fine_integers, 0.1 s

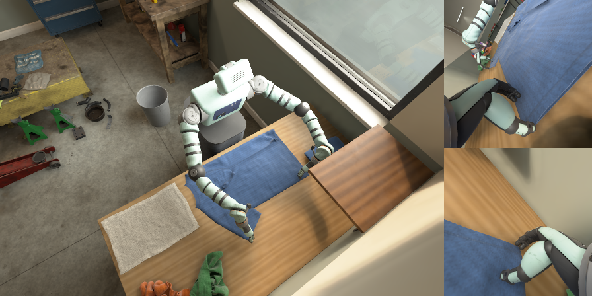R 746 -258 13, 0 0 -100, 100 0 0, 54, tips 13 6 104, 18 73 105, 4 73 105. L 648 237 14, 17 0 -98, 0 100 0, 54, tips 13 -6 104, 18 -73 105, 3 -72 105. Base. Camera 832 -514 1342, -40 28 -88, 53 85 3
74553,-25768,1307,22219,22189,22,5404,1280,619,10431,1778,7266,10516,356,7301,10520,64759,23688,1381,1,29664,-24,5369,1265,-630,10434,1789,-7287,10512,344,-7231,10525,0,0,0

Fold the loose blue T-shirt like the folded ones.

74561,-25756,932,22222,22196,5,4545,1279,1119,10431,1778,6666,10516,355,6800,10520,64754,23730,1110,-4,29674,20,4429,1265,-1230,10434,1789,-6687,10512,344,-6731,10525,8,-1,-1
